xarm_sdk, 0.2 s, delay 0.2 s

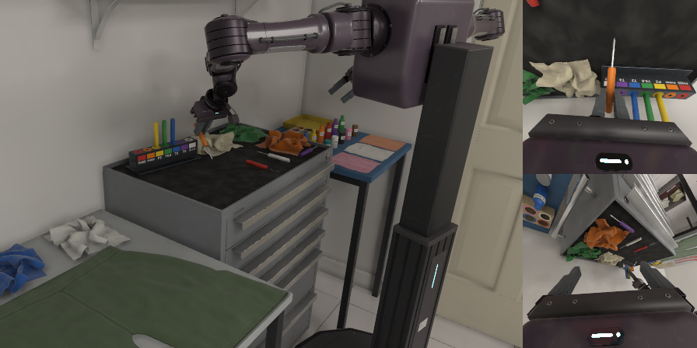R 403 -189 1159, 35 66 -67, -88 47 0, 110. L 531 323 1072, 54 1 -84, -2 100 0, 13. Base. Camera -652 1169 1545, 67 -64 -39, -67 -74 7
right.set_servo_cartesian([403.4, -188.5, 1158.5, 179.9, 48.1, -118.3])
right.set_gripper_position(850)
left.set_servo_cartesian([530.6, 322.9, 1072.0, -179.9, 32.6, -178.6])
left.set_gripper_position(100)
base.move(0.0, 0.0, 0.0)

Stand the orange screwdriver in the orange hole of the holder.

right.set_servo_cartesian([403.5, -188.8, 1158.5, 179.9, 48.1, -118.3])
left.set_servo_cartesian([542.3, 386.5, 1101.3, -180.0, 50.0, -179.1])
left.set_gripper_position(3)
base.move(-0.1, 0.0, 0.0)
